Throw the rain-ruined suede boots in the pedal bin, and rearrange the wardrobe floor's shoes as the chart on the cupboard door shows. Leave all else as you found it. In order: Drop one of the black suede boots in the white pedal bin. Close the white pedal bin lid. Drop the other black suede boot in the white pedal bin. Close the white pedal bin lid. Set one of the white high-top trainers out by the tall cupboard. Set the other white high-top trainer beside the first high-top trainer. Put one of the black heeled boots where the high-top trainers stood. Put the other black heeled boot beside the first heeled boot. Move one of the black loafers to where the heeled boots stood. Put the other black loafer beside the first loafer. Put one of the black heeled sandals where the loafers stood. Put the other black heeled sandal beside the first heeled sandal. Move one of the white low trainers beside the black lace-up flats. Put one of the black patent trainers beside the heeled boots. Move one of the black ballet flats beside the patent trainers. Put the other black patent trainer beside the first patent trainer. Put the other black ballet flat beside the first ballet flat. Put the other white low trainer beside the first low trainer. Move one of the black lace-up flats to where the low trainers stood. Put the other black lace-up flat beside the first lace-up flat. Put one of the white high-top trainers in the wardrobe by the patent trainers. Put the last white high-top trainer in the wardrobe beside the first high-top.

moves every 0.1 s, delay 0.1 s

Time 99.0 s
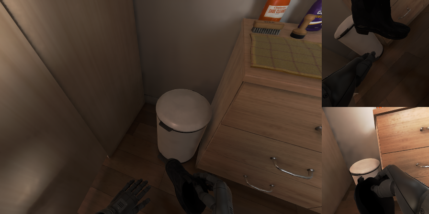C549 R529621279450562561563477574000t515541624i521554625m503552625r488549622l472550610e573617163 L474667266502600497441499419030t555396574i527356597m504347602r483355597l460378585e420621180 E500518

L510492548506514494500
L506492548506514494500
L502493548506515493500
L499494548506516493500t501501500l500500499
L496495547506516493500e498490548
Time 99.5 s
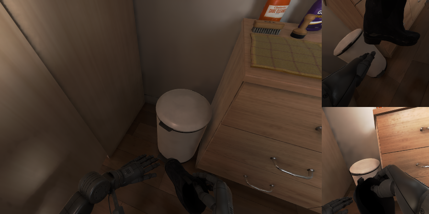C549 R529621278450562561563477574000t515541624i523554625m503552625r488549622l472550610e573617163 L479664292514599505422514438029t556396574i527356597m504347602r483355597l461378586e415622208 E500518

L494494545506514493500t500500501e504490544
L493494541506513493500e508489540
Ri496482491r501496498 L493495535505512495500
L494496527504510496500l500500501
L497497517503506497500
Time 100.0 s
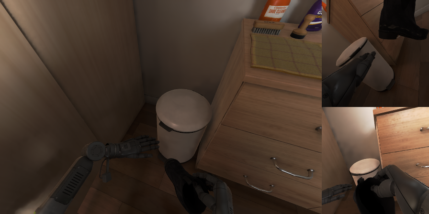C549 R529621278450562561563477574000t515541624i524554625m503552625r488549622l472550610e573617162 L476662315527596510412528462030t556396575i527356597m504347602r483355597l461378585e417616231 E500518

L498498507
hold
Ll500500499
hold
hold
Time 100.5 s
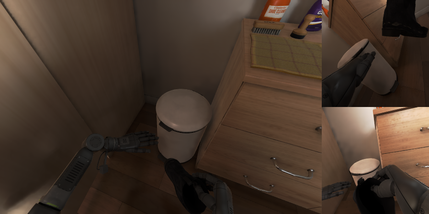C549 R529621278450562561563477574000t515541624i526553625m503552625r488549622l472550610e573617162 L475661320530595510411532468030t555396575i527356597m504347602r483355597l461378586e419614236 E500518

hold
L500498499
Rt506540476i494481491r500495497 L500497498l500500501
hold
hold
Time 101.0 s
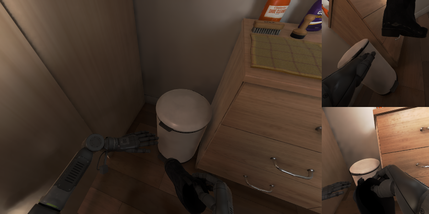C549 R529621278450562561563477574000t515541624i524554625m503552625r488549622l472550610e573617162 L475661319530595511411532468030t555396575i527356597m504347602r483355597l460377585e419614236 E500518

L501499501
Ri499479489r501498499 L505499505
L510498510
L513498515500501500500l500500499
L515497517
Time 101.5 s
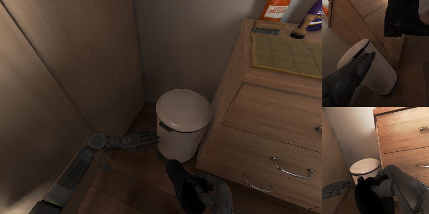C549 R529621278450562561563477574000t515542624i522554625m503552625r488549621l472550610e573617162 L477661322530595510411532468030t555396575i527356597m504347602r483355597l461377586e421614238 E500518

L516496517
L514494515
L510490511
L506484506l500500501
L504477503501499500500
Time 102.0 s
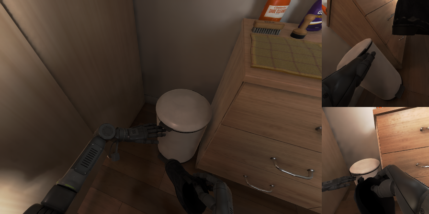C549 R529621278450562561563477574000t515542624i522554625m503552625r488549621l472550610e573617162 L484659330530595510410531469030t555396575i527356597m504347602r483356598l460378585e428610247 E500518

L504468503501498500500r499499499
L505462505501498500500
L507459508501497500500
L508458512503497501500r498498498l500500499
R500497500 L508459515504498501500
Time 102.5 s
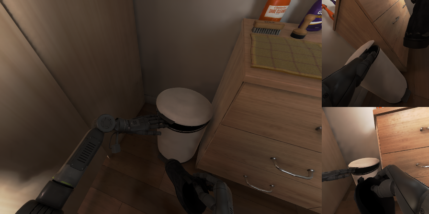C549 R529621278450562561563477574000t515542624i522554625m503552625r488549621l472550610e573617162 L487643333529595512411532466030t555396575i527356597m504347602r483356599l461377586e425608249 E500518

R501490506501501500500 L507460519506498501500
R501480512503503500500e500511522 L506463523507498502500r499498498
R502471519504504500500e500515534 L505465526508498503500
R502465524505505499500e500517545 L506468528509499504500r499499498l500500501
R502459527506506499500e499516555 L506470531510499504500r499499498
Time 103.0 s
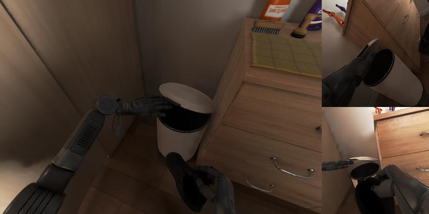C549 R529614283453560565565474571000t515542624i522554625m503552625r488549621l472550610e573620170 L490623344525594523411532466030t555396575i527356597m504347602r482355598l460377585e427601257 E500518

R503456529506507499500e499513562 L506472532511499504500r499500499
R503455529507506500500e499509567 L506474533511499504500r499498497
R502454528507506500500e497504568 L507476534511499504500
R502455528507507499500e497498569 L508479535510498505500r499498498l500500499
R501454528507507499500e499490569 L509479537511498505500r499499499
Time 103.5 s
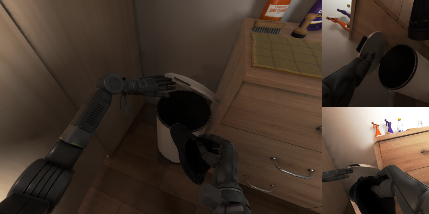C549 R531592299462553576572466560000t515542624i522554625m503552625r488549621l472550610e572626202 L493610362517590541409530471030t555396575i527356597m504347602r483355597l461377586e435589268 E500518

R502457526506506499500e501485563 L510482537511499505500
R502460524506506500500t507540476i497478489m502489495r500498499e504481557 L510486536510499504500
R501469518505504500500e502484542 L509489528508498503500
R501476513504503500500e497489526 L507491521506498503500
R501484508503502500500m499491495 L505494513504499502500r496500500l500500501
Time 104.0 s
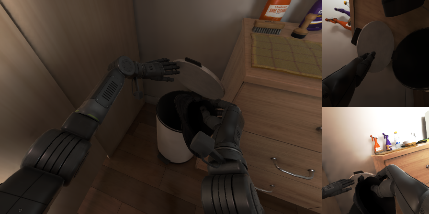C549 R532571313471545585578459548000t516542624i521555625m506552625r487549621l472550610e572619233 L498602382509582556408528474030t555396575i527356597m504347602r484355597l460377585e449570277 E500518

R501489504 L503494505
Lr495499499e507488502
Lr495499499e499501500
Le499503500
L499497496e501499499
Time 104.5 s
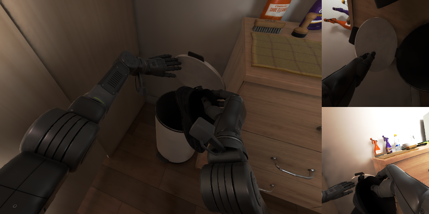C549 R532567315473543586578458546000t515542624i521555625m505552625r487549621l472550610e570617236 L499600387507580559407527475030t555396575i527356597m504347602r483355597l461377586e456559279 E500518

Ll500500499e501499499
Lr495499498
hold
R500498500501501500500
R500497502504503501500
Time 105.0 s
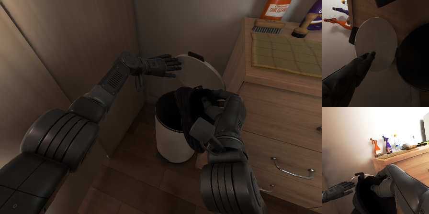C549 R532567315473543586578458546000t515542624i521555625m505552625r487549621l472550610e570617236 L499600387507580559407527475030t555396575i527356597m504347602r482355598l461378585e456559279 E500518

R501497505508505502500e501500497
R502497509512507503500e507498501 Le500501500
R502497511514509504500e508496504
R501500513515510504500e501498503 Le498504500
R500502514515509503500 L499497496500499500500r498499499
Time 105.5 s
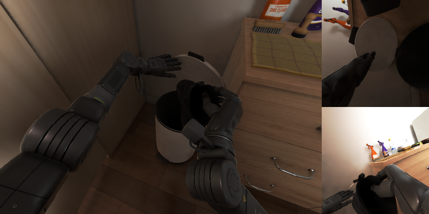C549 R533566320481529594584455530000t515542624i521555625m505552625r487549621l472550610e572617237 L499601387507580559407527475030t555396575i527356597m504347602r481355597l460377585e457558279 E500518

R497510515515509502500 Lr498498498
R496516516514508502500e498497506 L499497496
R496521516510507502500t506539477m500489495e501494510 Lr499499498
R498524516505505503500e496496508 Lr499498497
R498526517500503504500 Lr500498498
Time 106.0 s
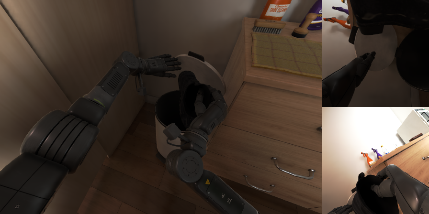C549 R533573329496505600589454506000t516542624i521556626m506552625r487549621l472550610e570616239 L499600387506580559407527474030t555396575i527356597m504347602r481355597l460377585e456560279 E500518

R499527518497502504500 Lr500499498
R499526518496501504500
R499527517495500504500
R499528517494500505500 Lr500499500
R499526518494500505500e492497506
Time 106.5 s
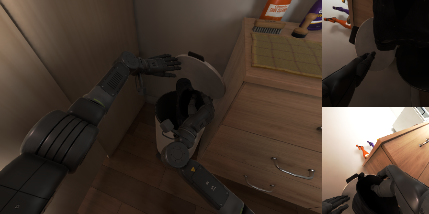C549 R532588339499510600592460505000t516543624i521556626m507552625r487549621l472550610e565616240 L499600387507580559407527474030t555396575i527356597m504347602r481355596l460377585e455560279 E500518

R499526518494500504500 Lr501499500
R500526517494499504500 Lr500499498
R500526517494499504500
R500525517495500504500 Lr500499499
R499525517495500504500
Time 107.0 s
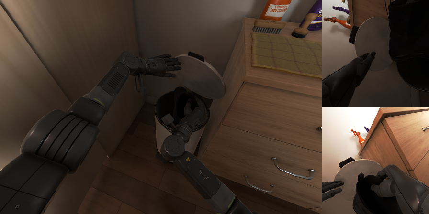C549 R532604349497522598594468510000t516543624i521556626m507553625r487550621l472550610e561615242 L499600387507581559407527474030t555396575i527356597m504347602r482355598l460377585e456560279 E500518

R499523515495500504500
R500517512496499503500 Lr500500499
R500511508497499502500t503525488i499485493m499492496r501498499
R500505503t501504498i500497499m500499499r500499500 Lr500500499
Rt500499500i500501500m500501500r500501500l500501500 Lr500500499
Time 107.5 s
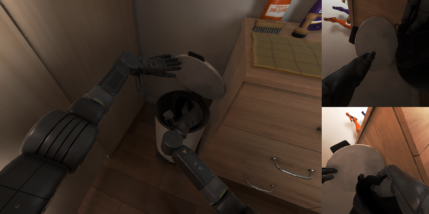C549 R531617356495530595596474513000t515542624i521555626m507553626r487550621l472550610e557613245 L499600387507581559407527474030t555396575i527356597m504347602r482355597l460377585e456559279 E500518

Rt500499500i499502500m500502500r500502500l500502500 Lr500500501
Rt501501499i500503500m500502500r500502500l500503500 Lr500500501
Rt501501499i500504500m501502500r500502499l500503500
Rt502495498i500507500m500506499r499512501l500507500 Lr500499499
Rt501488499i500512500m499512499r500514500l499515500
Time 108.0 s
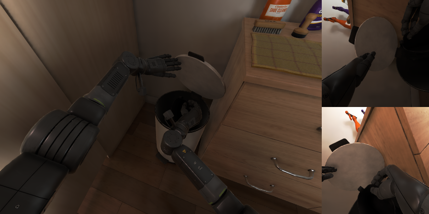C549 R531617356495530595596474513004t514538624i521558625m507556626r487553622l472553610e556613245 L499600387507581559407527474030t555396575i527356597m504347602r483356599l460377585e456559279 E500518

Rt500483500i500516500m499512500r501516500l500515500
Rt500485501i500513500m498514500l500518500
Rt500491501i500507500r501509500l501511500 Lr499499498
Ri500501500l501508499
Lr499498497
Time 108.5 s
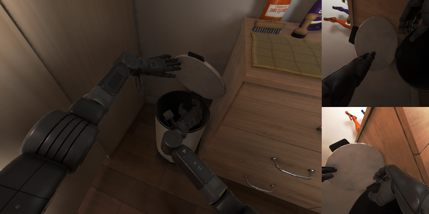C549 R531617357495530595596474513040t515520624i521576625m505574625r488572622l472575610e556613245 L499601387507581559407527474030t555396575i527356597m504347602r483354597l460377585e456560279 E500518

Rm499500500 Lr500498497
R498495498499500500500 Lr500500499
R494489493498498499500e504500500 Lr500500499
R489482487497495499500 Lr500501500
R487476480495493498500 Lr500500499
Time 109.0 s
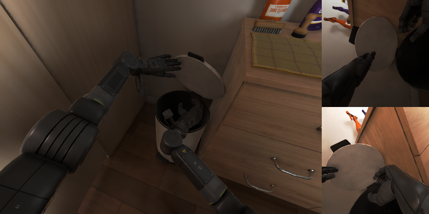C549 R530615355494531595596474514042t515518625i521575625m504575625r488575622l473578609e557613245 L499600387507581559407527474030t555396575i527356597m504347602r483358601l460377585e456560279 E500518

R486473474494492498500 Lr500500499
R488471469494492497500 Lr500496495
R491473464493491497500e514505489
R495474460493491498500e522503491
R500478458493491498500e529499495 Lr499496495
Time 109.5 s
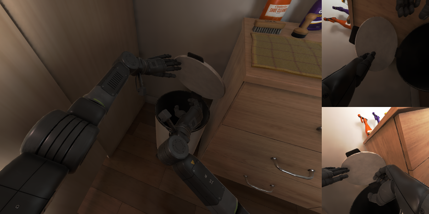C549 R523603341482542589591473531042t515518625i521575625m504575625r488575622l473578609e562617239 L499600387507581559407527474030t555396575i527356597m504347602r483359603l460377585e456560279 E500518

R503482459494492498500e525500493
R504486463495493498500e515504487
R504489470496494498500e508505486 Lr499496495
R504492479497496499500e506503491 Lr499496494
R502495489 Lr500496495
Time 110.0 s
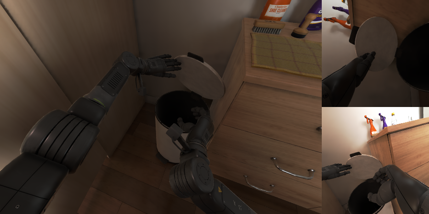C549 R524595321472552581585474546042t515518625i521575625m504575625r488575622l473578609e572618234 L499600387507581559407527474030t555396575i527356597m504347602r483358602l460377585e456560279 E500518

hold
Lr500501500
Lr499497496
Lr499497496
Lr500496496
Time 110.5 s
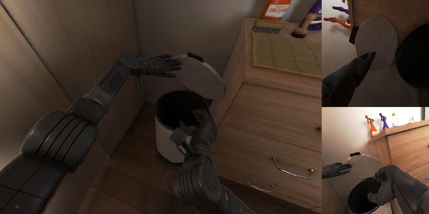C549 R525594318471553580584474548042t515518625i521575625m504575625r488575622l473578609e573619233 L499600387507581559407527474030t555396575i527356597m504347602r483359603l460377585e456560279 E500518

R499498499
Lr500497496
Lr499498497
Lr499498497
Lr499498496
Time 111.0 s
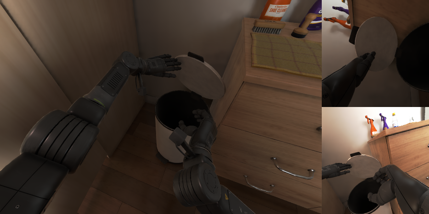C549 R524594318471553580584474548042t515518625i521575625m504575625r488575622l473578609e573619233 L499600387507581559407527474030t555396575i527356597m504347602r483356599l460377585e456560279 E500518

R500499499t500499500i500502500m500502500r500502500l500501500
R500501495500499499500t500497500i500503500m500503500r500503500l500503500 L497498493499500499500
R501504491499498499500 L495500486498500498500
R501506488499497500500 L494503481497500498500r500501501e471529495
R501508485499496500500 L493505477495501498500r500501503e471525493
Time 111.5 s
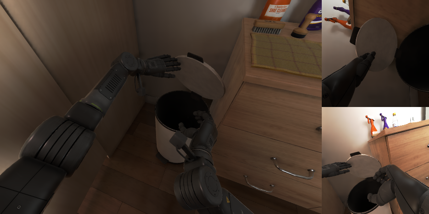C549 R525595316470554579583474549046t515516625i521577625m504578625r488578622l473580609e574619231 L498601385507581558408527473030t555396575i527356597m504347602r482354595l460377585e450566278 E500518

R503514477499495499500 L491506467493501496500r500502503e466529489
R504521469498493499500 L488514457490501495500r500500501
R504523463498491499500e532498465 L488516454489502494500
R505525460497491498500e536495464 L490519455488502494500
R505526460497491498500e536491464 L492522458488501494500e481528480
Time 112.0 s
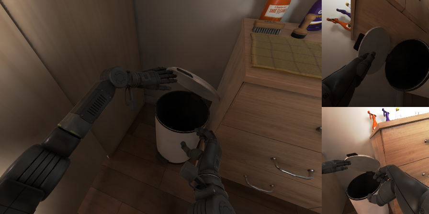C549 R526604303462556573577475559047t515516625i521578625m504578625r488578622l473581609e586620218 L493607366514588546409530471030t555396575i527356597m504347602r482355598l460377585e431583271 E500518

R505526461497491499500e534487465 L493525459488501494500
R504524464497491499500e532485469 L493528461488502494500
R504520469498492499500e526484475 L493530464488502495500
R503516474498494499500e521486480 L493534466489502496500
R502512481498496499500e514489487 L493537469491502497500
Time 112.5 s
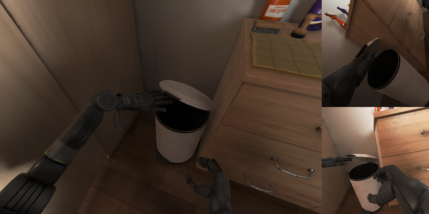C549 R528617283453561564566476572047t515516625i521578625m504578625r488578622l473581609e603613200 L490622344525594525412532466030t555396575i527356597m504347602r482355598l460377585e421596259 E500518

R500505491499498500500e507495495 L492538473493502497500
R500501497 L491538478494502498500
L491538483496502499500r501499498
L493533489498502499500
L495531493499502500500
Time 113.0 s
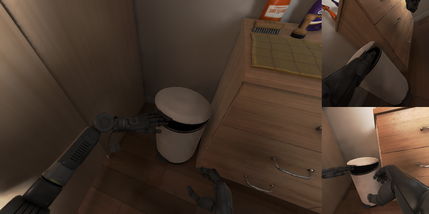C549 R529621278451562561563477574047t515516625i521578625m504578625r488578622l473581609e607611197 L486643331529595512412532465030t555396575i527356597m504347602r482356598l460377585e418605249 E500518

L496528496r500500499
R500499500 L495525495500501500500r500499499
L491522490500502500500
L486514484r499498498
L482508479r499500500
